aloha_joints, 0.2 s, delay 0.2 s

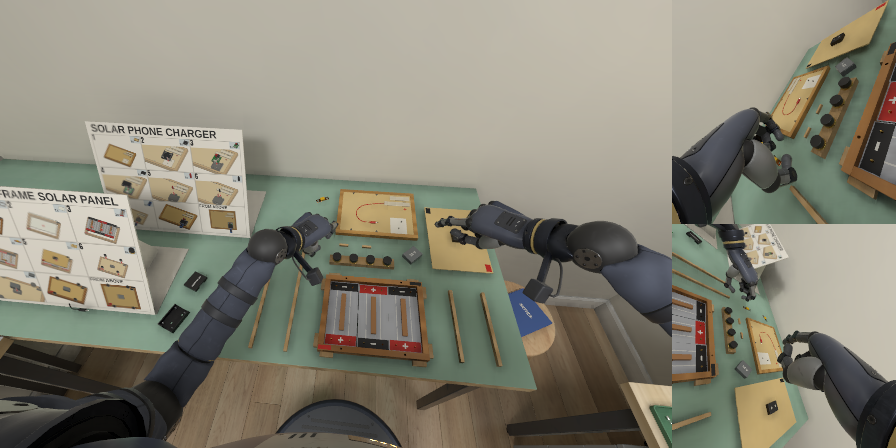R joints 19 66 -32 121 66 -38 -17, 493 -229 190, 33 8 -94, 57 78 27, 0, tips 32 78 94, 29 109 121, 5 40 64, -10 37 59, -22 38 54. L joints 8 14 -23 105 19 -53 -12, 537 85 69, 30 -5 -95, -77 57 -27, 13, tips 18 -28 107, 18 -67 108, 6 -44 74, -10 -40 66, -21 -39 60. Torso joints 793. Base. Camera 125 8 678, 62 6 -79, 10 -99 0
[0.141, 0.247, -0.401, 1.839, 0.332, -0.931, -0.209, 0.13, 0.018, -0.028, 0.107, 0.018, -0.067, 0.108, 0.006, -0.044, 0.074, -0.010, -0.040, 0.066, -0.021, -0.039, 0.060, 0.330, 1.156, -0.550, 2.105, 1.160, -0.671, -0.289, 0.00, 0.032, 0.078, 0.094, 0.029, 0.109, 0.121, 0.005, 0.040, 0.064, -0.010, 0.037, 0.059, -0.022, 0.038, 0.054, 0.793, 0.000, 0.000, 0.000]

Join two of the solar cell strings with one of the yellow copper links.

[0.268, 0.184, -0.403, 1.695, 0.150, -1.037, 0.085, 0.13, 0.018, -0.027, 0.107, 0.018, -0.067, 0.108, 0.006, -0.044, 0.074, -0.010, -0.040, 0.066, -0.021, -0.039, 0.060, 0.331, 1.157, -0.549, 2.106, 1.161, -0.672, -0.288, 0.00, 0.032, 0.078, 0.094, 0.028, 0.109, 0.121, 0.005, 0.040, 0.064, -0.010, 0.037, 0.059, -0.022, 0.038, 0.055, 0.792, 0.000, 0.000, 0.000]
